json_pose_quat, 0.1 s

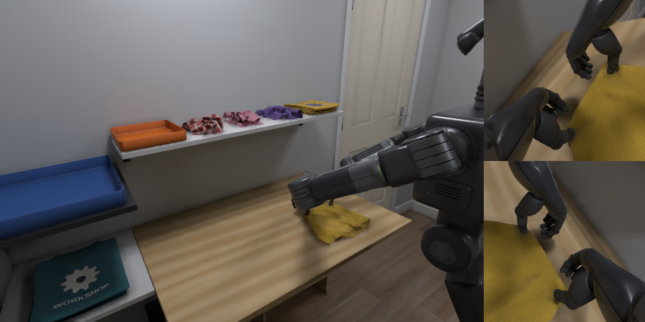R 544 -72 812, -5 0 -100, 87 49 -5, 34, tips 15 22 125, 21 72 126, 4 70 125, -12 68 122, -28 73 109. L 545 60 811, -5 0 -100, -91 41 5, 34, tips 15 -22 124, 21 -71 125, 4 -71 125, -13 -68 122, -28 -73 109. Base. Camera -259 877 1493, 80 -48 -35, -53 -85 -5
{"right": {"position": [0.544, -0.072, 0.812], "rotation": [0.024, -0.503, -0.864, 0.013], "gripper": 0.034, "thumb": [0.015, 0.022, 0.125], "index": [0.021, 0.072, 0.126], "middle": [0.004, 0.070, 0.125], "ring": [-0.012, 0.068, 0.122], "little": [-0.028, 0.073, 0.109]}, "left": {"position": [0.545, 0.060, 0.811], "rotation": [0.024, 0.541, -0.841, -0.013], "gripper": 0.034, "thumb": [0.015, -0.022, 0.124], "index": [0.021, -0.071, 0.125], "middle": [0.004, -0.071, 0.125], "ring": [-0.013, -0.068, 0.122], "little": [-0.028, -0.073, 0.109]}, "base": [0.000, 0.000, 0.000]}

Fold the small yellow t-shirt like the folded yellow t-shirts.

{"right": {"position": [0.546, -0.071, 0.812], "gripper": 0.035, "thumb": [0.015, 0.022, 0.124], "index": [0.021, 0.072, 0.125], "middle": [0.004, 0.072, 0.126], "ring": [-0.012, 0.073, 0.121], "little": [-0.027, 0.075, 0.110]}, "left": {"position": [0.547, 0.060, 0.812], "gripper": 0.035, "index": [0.021, -0.072, 0.125], "ring": [-0.013, -0.072, 0.122], "little": [-0.028, -0.074, 0.109]}}
